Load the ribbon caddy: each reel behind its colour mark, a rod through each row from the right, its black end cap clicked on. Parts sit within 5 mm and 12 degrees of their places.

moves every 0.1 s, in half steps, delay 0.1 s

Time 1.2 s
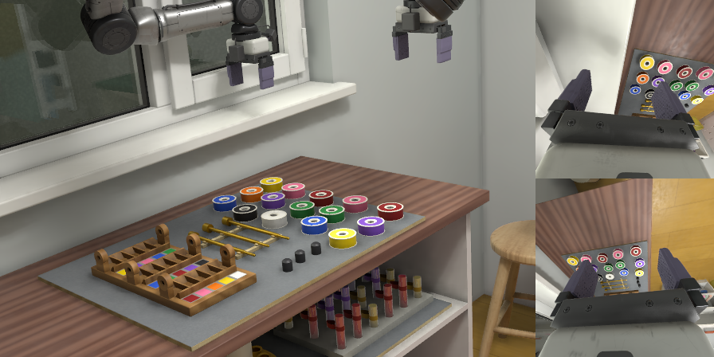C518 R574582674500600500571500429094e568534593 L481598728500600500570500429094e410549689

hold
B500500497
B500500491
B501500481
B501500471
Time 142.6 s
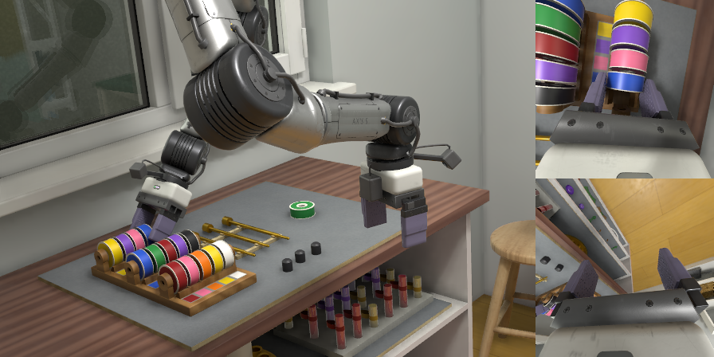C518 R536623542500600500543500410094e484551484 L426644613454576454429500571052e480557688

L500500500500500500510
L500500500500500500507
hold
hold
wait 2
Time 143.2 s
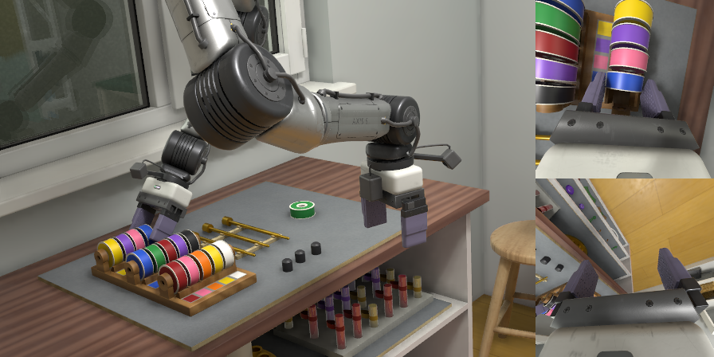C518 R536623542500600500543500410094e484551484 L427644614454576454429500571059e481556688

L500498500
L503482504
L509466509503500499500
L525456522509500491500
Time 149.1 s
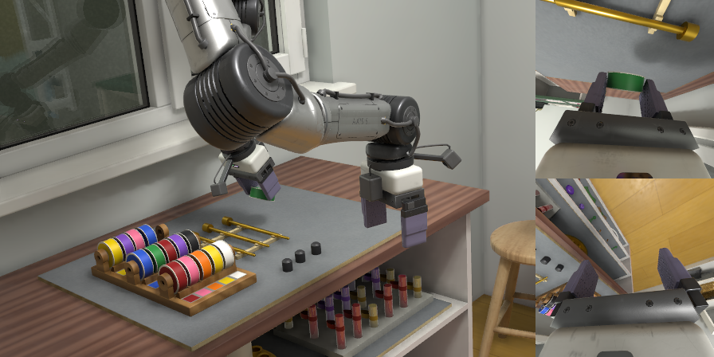C518 R536623542500600500543500410094e484551484 L483636644530591530429500571052e479550698

L437492470472500528500
L437492470472500528500
L439492469473500527500
L439492469473500527500
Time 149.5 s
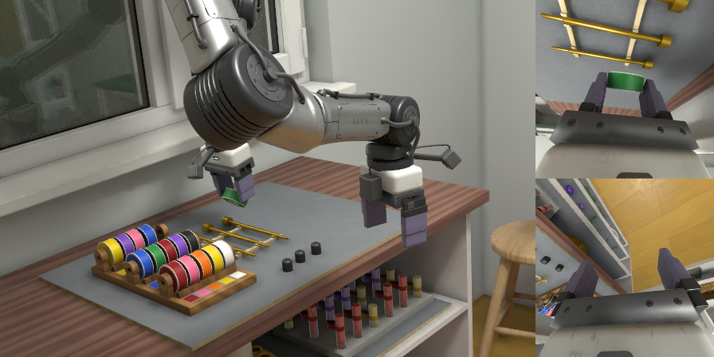C518 R536623542500600500543500410094e484551484 L471635638512598512429500571052e477548702

L437492470472500528500
L437492470474500529500
L439490469475500528500
L438490468473500527500
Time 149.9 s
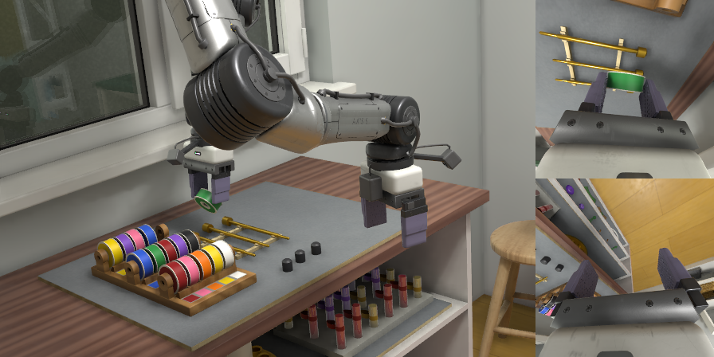C518 R536623542500600500543500410094e484551484 L456633631490599490429500571052e477546704

L437490470472500528500
L437492470472500528500
L439494471473500527500
L441498470476500526500
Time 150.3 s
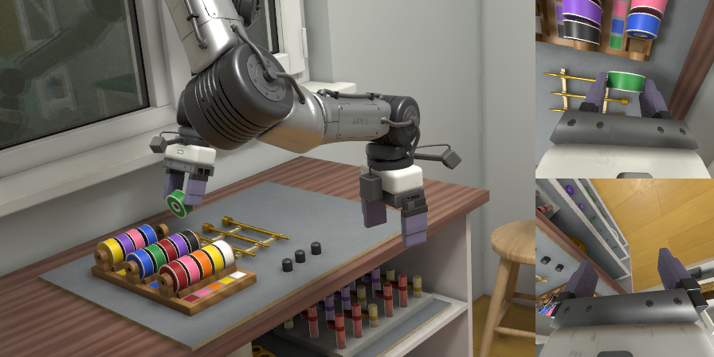C518 R536623542500600500543500410094e484551484 L443631624471591470429500571052e477546704

L448502474478502525500
L461504480481502520500
L473506486486500513500
L483506494491500509500
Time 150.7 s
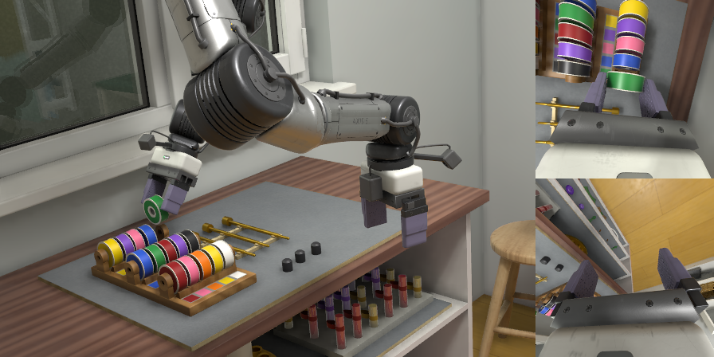C518 R536623542500600500543499410094e484551484 L433632619457580457430500571052e480549701

L491506495495500506500
hold
hold
hold
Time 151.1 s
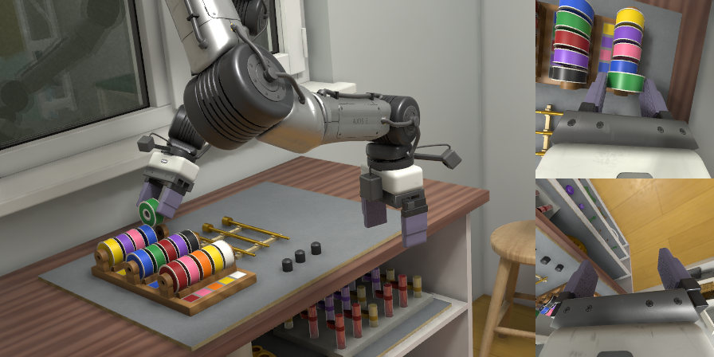C518 R536623542500600500543500410094e484551484 L431633618454577455429500571052e482550699

L500500500
L500502500
L500514500
L500526500
L502534501
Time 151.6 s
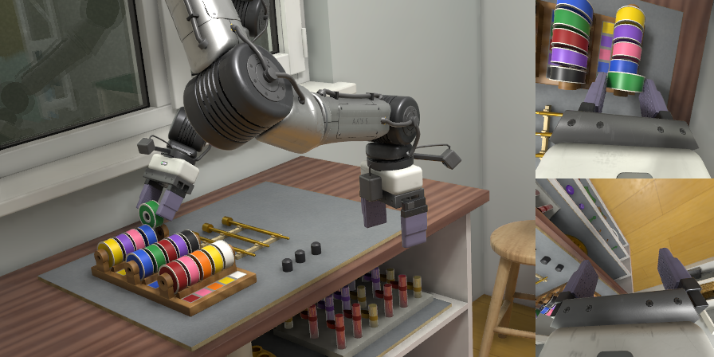C518 R536623542500600500543500410094e484551484 L431635618454576455429500571052e482551698

L502536501
L502530501
L502522501
L502518501
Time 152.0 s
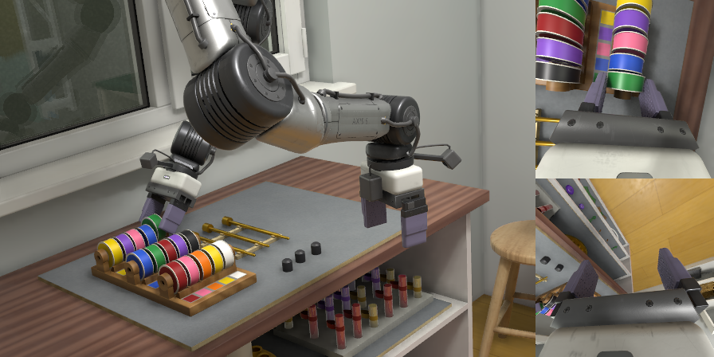C518 R536623542500600500543500410094e484551484 L431641618454577455429500571052e483553694

L500514500
L498508499
hold
hold
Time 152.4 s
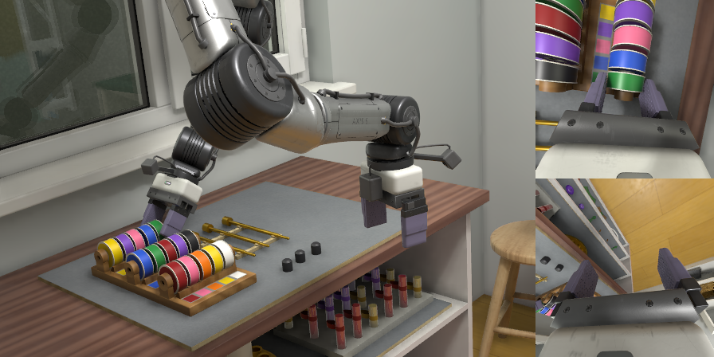C518 R536623542500600500543500410094e484551484 L431644618454577455429500571052e483555692

hold
L499500502500500500510
L499500502500500500508
hold
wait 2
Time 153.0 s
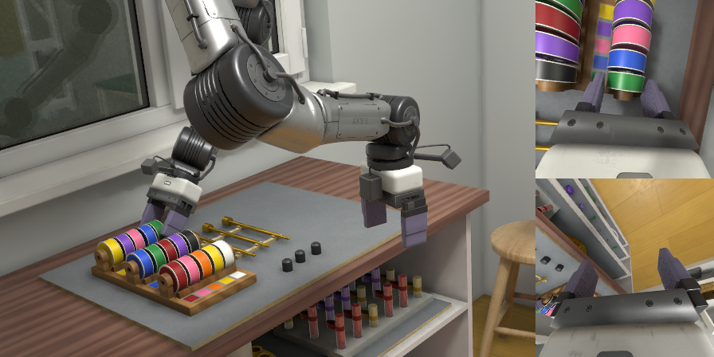C518 R536623542500600500543500410094e484551484 L431644618454577455429500571060e483555692

hold
R496500503501502503460 L502490501
R493502510502506505460 L504474505
R487504520503512508460 L509462509503494499500
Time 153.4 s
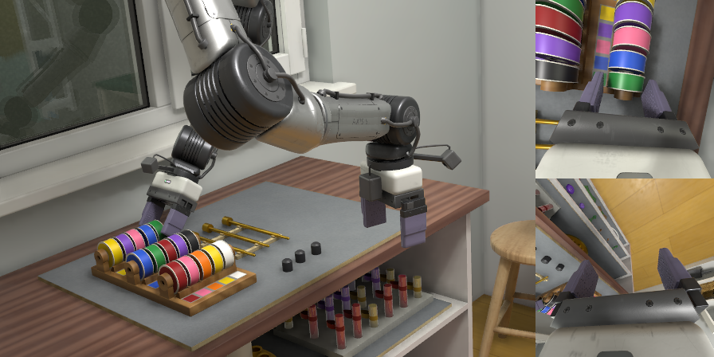C518 R536623542499600500543500410094e484551484 L431643618454577455429500571060e483554693

R480506530503516513460 L513456514507484499500
R474508534503520517460 L515464514513476500500
R471508539503524520460 L517478515516470499500
R469508543503526520463 L516492513516466499500
